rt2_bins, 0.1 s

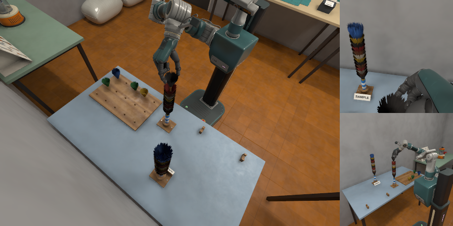R 580 42 427, 1 45 -89, 100 -9 -3, 33, tips 15 12 124, 15 77 126, 6 43 70, -10 41 62, -21 40 56. Base. Camera 904 331 898, -38 -32 -87, -72 69 6

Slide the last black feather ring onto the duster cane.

0 128 127 119 128 128 128 207 128 128 128 128 128 128 128 128 128 128 128 128 128 128 128 128 128 128
